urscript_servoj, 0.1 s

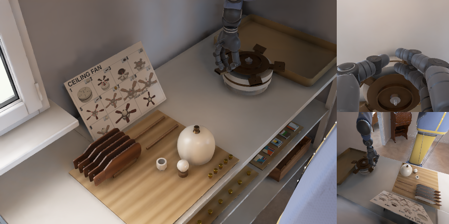R joints 93 56 -108 87 -73 1 129, 805 -516 986, 3 -1 -100, 99 -13 3, 9, tips 0 -18 175, 15 14 176, -15 13 176. Torso joints 846. Base. Camera -21 677 1996, 53 -53 -66, -72 -69 -3
servoj([1.6312, 0.9765, -1.8903, 1.5173, -1.2792, 0.0169, 2.2457])
rq_move(240)
set_thumb([0.000, -0.018, 0.175])
set_index([0.015, 0.014, 0.176])
set_middle([-0.015, 0.013, 0.176])
set_torso([0.846])
set_base([0.000, 0.000, 0.0000])

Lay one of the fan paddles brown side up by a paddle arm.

servoj([1.6310, 0.9358, -1.8971, 1.5550, -1.2673, 0.0178, 2.0819])
rq_move(242)
set_index([0.015, 0.015, 0.177])
set_middle([-0.015, 0.015, 0.177])
set_torso([0.848])
set_base([0.000, 0.000, 0.0002])
